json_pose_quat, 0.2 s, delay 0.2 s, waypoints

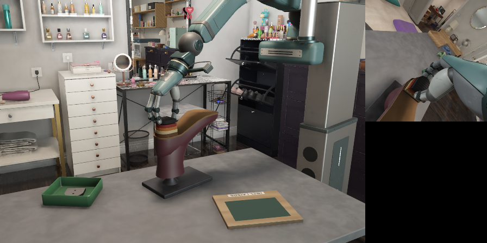R 43 744 228, 1 1 -100, -2 100 1, 44, tips 15 13 125, 21 71 125, 4 73 126. Base. Camera -704 1312 473, 73 -63 -26, -65 -76 -1
{"arm": {"position": [0.043, 0.744, 0.228], "rotation": [0.006, -0.011, 1.000, 0.005], "gripper": 0.044, "thumb": [0.015, 0.013, 0.125], "index": [0.021, 0.071, 0.125], "middle": [0.004, 0.073, 0.126]}, "base": [0.000, 0.000, 0.000]}

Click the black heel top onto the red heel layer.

{"arm": {"position": [0.042, 0.744, 0.224], "rotation": [0.003, -0.005, 1.000, 0.005], "gripper": 0.028, "thumb": [0.016, 0.045, 0.117], "index": [0.020, 0.052, 0.119], "middle": [0.005, 0.061, 0.122]}, "base": [0.000, 0.000, -0.001]}
